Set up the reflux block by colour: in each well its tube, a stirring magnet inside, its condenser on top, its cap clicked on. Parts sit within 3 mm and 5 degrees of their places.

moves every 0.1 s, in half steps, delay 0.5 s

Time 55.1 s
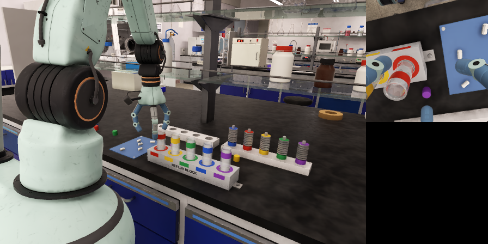C518 R474572450502600500477501597085t500444647i541523646m459524646e460439400

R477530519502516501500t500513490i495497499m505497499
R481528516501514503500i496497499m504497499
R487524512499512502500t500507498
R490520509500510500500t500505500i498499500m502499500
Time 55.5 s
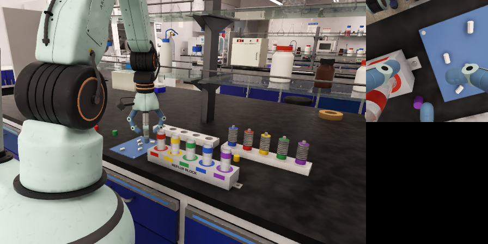C518 R468579454501600500489500599056t500455646i527516634m472516635e460442408

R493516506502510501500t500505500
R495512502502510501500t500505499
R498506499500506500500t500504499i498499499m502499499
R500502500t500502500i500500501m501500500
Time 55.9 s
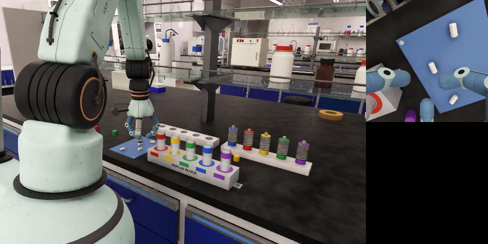C518 R463585458501600500500500600034t500471633i520511633m480512633e459446415

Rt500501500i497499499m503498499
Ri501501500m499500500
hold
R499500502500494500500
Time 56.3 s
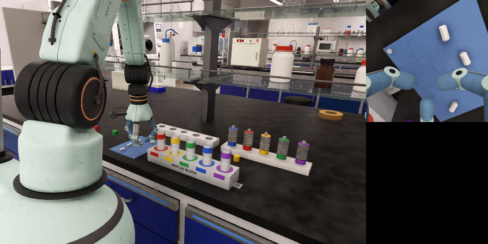C518 R462589460500600500508500600028t500477633i518510633m482511633e459449419

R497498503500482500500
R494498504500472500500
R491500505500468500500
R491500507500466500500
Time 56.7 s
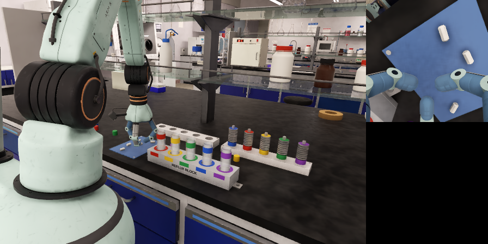C518 R462589460500600500509500600024t500479632i517510632m483510632e459449419

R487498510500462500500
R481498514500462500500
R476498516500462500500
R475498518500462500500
